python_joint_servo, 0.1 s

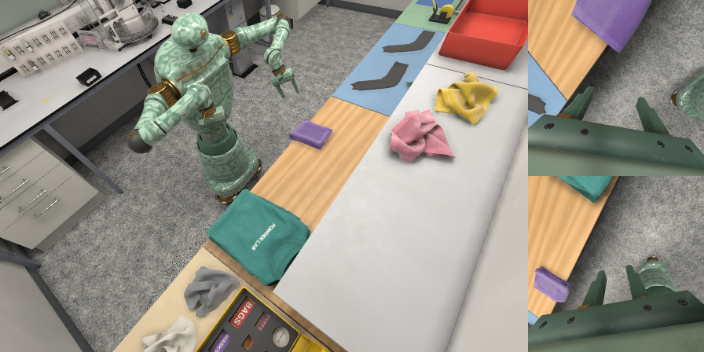R joints 112 58 -79 133 -126 120 79, 417 -221 227, 24 0 -97, -68 -71 -17, 36. L joints 104 68 -97 138 91 -96 39, 452 266 119, 43 3 -90, -80 -45 -40, 76. Torso joints 247. Base. Camera 1130 -686 1054, -42 39 -82, 79 59 -12
right.servo_j([1.962, 1.007, -1.371, 2.321, -2.203, 2.101, 1.381])
right.gripper.move(0.036)
left.servo_j([1.820, 1.184, -1.698, 2.413, 1.580, -1.670, 0.689])
left.gripper.move(0.076)
torso.move(0.247)
base.move(0.000, 0.000, 0.000)

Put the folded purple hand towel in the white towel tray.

right.servo_j([1.961, 1.008, -1.371, 2.320, -2.203, 2.100, 1.380])
left.servo_j([1.716, 1.135, -1.731, 2.471, 1.278, -1.645, 0.763])
